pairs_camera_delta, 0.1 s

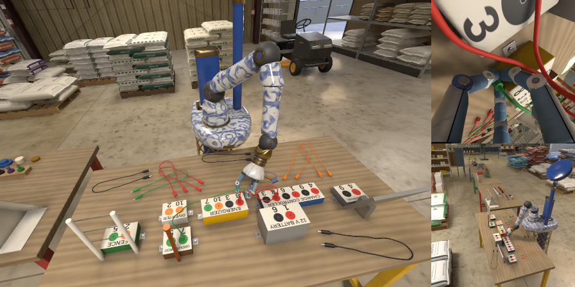R 119 223 827, -38 91 14, -60 -13 -79, 10, tips 0 -14 147, 8 -3 144, -17 3 148. Base. Camera 714, -6 -80 -60

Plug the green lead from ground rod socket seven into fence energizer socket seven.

position x=-2 y=-1 z=-2 rotation rx=-0.2 ry=-0.2 rz=+0.2 grip=-10 thumb thumb_x=+0 thumb_y=+11 thumb_z=-5 index index_x=-9 index_y=+2 index_z=-3 middle middle_x=+18 middle_y=-3 middle_z=-7
